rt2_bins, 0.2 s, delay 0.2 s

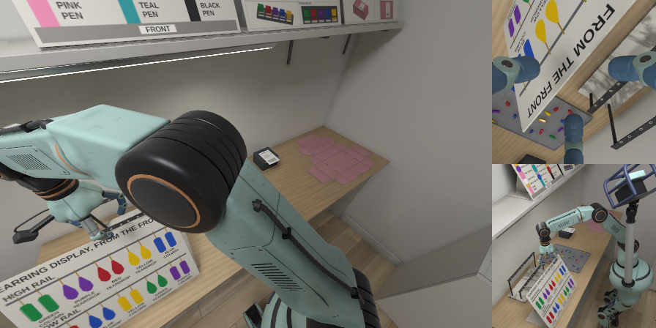R 417 376 311, -5 -4 -100, 100 9 -5, 61, tips 0 -38 141, 33 19 141, -34 19 141. Base. Camera 42 167 739, 61 -38 -70, -53 -85 0

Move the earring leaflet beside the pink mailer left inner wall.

0 131 139 122 129 127 126 144 128 128 128 128 128 128 128 128 128 128 128 128
